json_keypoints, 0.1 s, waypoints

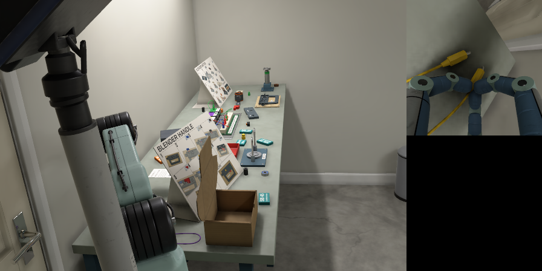R 323 -441 880, 13 58 -81, 93 21 30, 4, tips 0 -12 131, 7 4 130, -8 6 132. Base. Camera -327 702 1629, 22 -91 -34, -98 -20 -9
{"arm": {"points": [307.1, -510.1, 977.1, 311.8, -443.1, 876.9, 333.8, -438.2, 884.0], "thumb": [0.0, -11.8, 131.2], "index": [7.2, 3.9, 130.3], "middle": [-7.6, 5.7, 131.5]}, "base": [0.0, 0.0, 0.000]}

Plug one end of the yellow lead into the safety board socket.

{"arm": {"points": [304.4, -508.3, 1017.0, 310.9, -440.1, 918.0, 329.5, -436.0, 924.1], "thumb": [0.0, -9.0, 129.4], "index": [6.3, 3.6, 130.0], "middle": [-6.0, 1.9, 129.4]}, "base": [-0.5, -0.1, 0.000]}
